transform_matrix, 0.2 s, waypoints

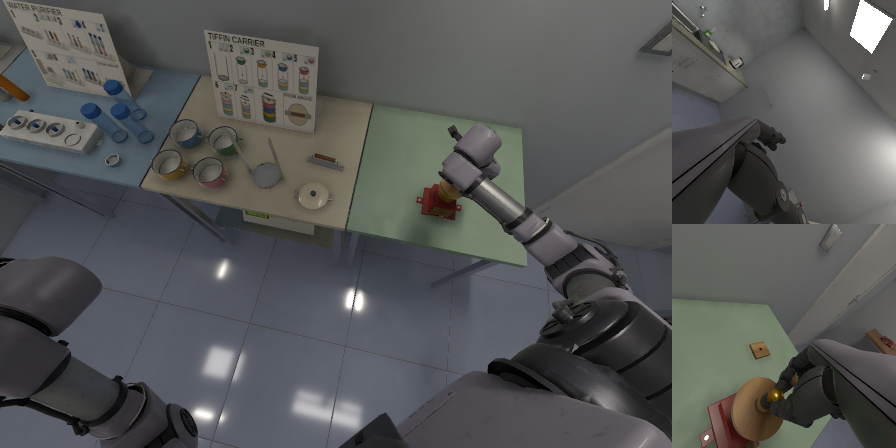R 355 -579 207, 5 10 -99, -21 -97 -10, 2, tips 16 35 125, 22 61 124, 5 43 75, -11 40 66, -27 37 60. L 586 379 592, 97 21 9, 20 -98 9, 96, tips 15 12 123, 26 -105 124, 5 -106 125, -16 -106 122, -40 -102 103. Base. Camera 207 -30 893, 31 -19 -93, -54 -84 0
right matrix: 0.977 -0.210 0.046 0.355 -0.213 -0.972 0.095 -0.579 0.025 -0.103 -0.994 0.207; gripper: 0.002; thumb: 0.016 0.035 0.125; index: 0.022 0.061 0.124; middle: 0.005 0.043 0.075; ring: -0.011 0.040 0.066; little: -0.027 0.037 0.060
left matrix: -0.106 0.199 0.974 0.586 0.067 -0.976 0.207 0.379 0.992 0.087 0.090 0.592; gripper: 0.096; thumb: 0.015 0.012 0.123; index: 0.026 -0.105 0.124; middle: 0.005 -0.106 0.125; ring: -0.016 -0.106 0.122; little: -0.040 -0.102 0.103
base: 0.000 0.000 0.000

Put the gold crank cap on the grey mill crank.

right matrix: 0.976 -0.209 0.058 0.355 -0.214 -0.970 0.113 -0.578 0.032 -0.123 -0.992 0.201; gripper: 0.000; thumb: 0.019 0.050 0.121; index: 0.021 0.050 0.120; ring: -0.011 0.039 0.066; little: -0.027 0.038 0.060
left matrix: -0.092 0.200 0.975 0.586 0.068 -0.976 0.207 0.379 0.993 0.086 0.076 0.593
